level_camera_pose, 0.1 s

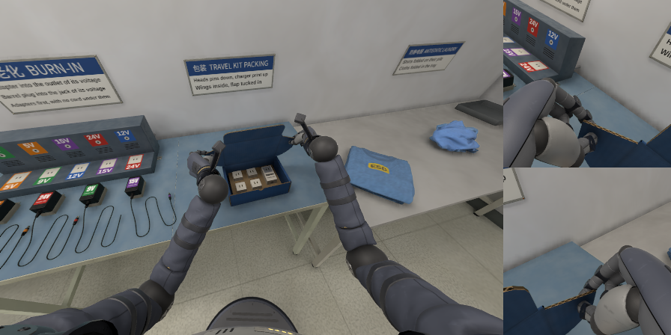R 159 404 541, -48 70 54, 64 -14 75, 0, tips 12 40 122, 17 54 124, 6 44 66, -10 40 59, -21 40 53. L -150 404 453, 20 49 85, 94 14 -30, 0, tips 13 -40 122, 19 -54 123, 7 -44 64, -10 -41 57, -21 -40 52. Head 1 46. Camera 587, 0 72 70, 100 0 0
R540601385452570554564486575000t500500500i500500500m500500500r500500500l500500500 L462601363520549585594514470000t500500500i500500500m500500500r500500500l500500500 E500500

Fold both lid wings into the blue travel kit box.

R539601385459572555574491567000t507504499i501495498m500500498r500501498l500501498 L463601363511553584598509482000t506484493i500517492m500499499r500499499l500499499
